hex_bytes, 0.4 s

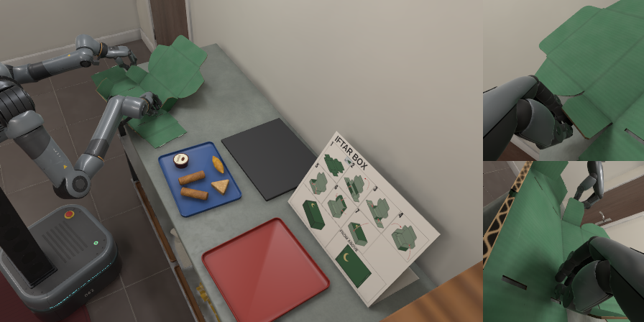R -352 1109 1324, 39 85 34, -32 -23 92, 2, tips 18 42 120, 25 61 124, 6 60 124, -14 59 121. L -486 1071 1576, 33 94 12, -85 35 -39, 0, tips 16 -41 123, 24 -52 125, 6 -50 124, -13 -52 121. Base. Camera 1128, 0 73 69, 100 0 0

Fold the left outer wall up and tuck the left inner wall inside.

800800800800800800FFF800800800800800800800800800800800800A817DE775800800800FFF800800800800800800800800800800800800800800800
